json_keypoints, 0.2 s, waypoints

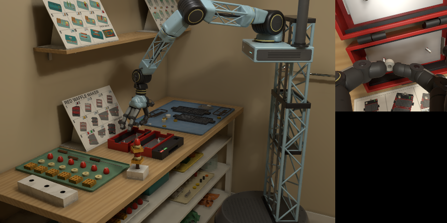R 776 125 102, 8 8 -99, 69 72 11, 9, tips 0 -19 159, 30 95 176, 0 13 161, -30 95 176. Camera 612 2224 825, 0 -96 -29, -100 0 0
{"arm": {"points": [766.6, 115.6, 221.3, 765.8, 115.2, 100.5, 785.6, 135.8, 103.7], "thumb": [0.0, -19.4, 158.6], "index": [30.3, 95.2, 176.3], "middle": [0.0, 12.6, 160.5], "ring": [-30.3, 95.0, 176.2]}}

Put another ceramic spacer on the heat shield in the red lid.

{"arm": {"points": [804.4, 158.1, 219.9, 808.1, 160.3, 99.5, 824.4, 171.7, 101.9], "thumb": [0.0, -10.1, 153.3], "index": [30.3, 95.1, 176.4], "middle": [0.0, -1.4, 152.5], "ring": [-30.3, 95.7, 175.7]}}
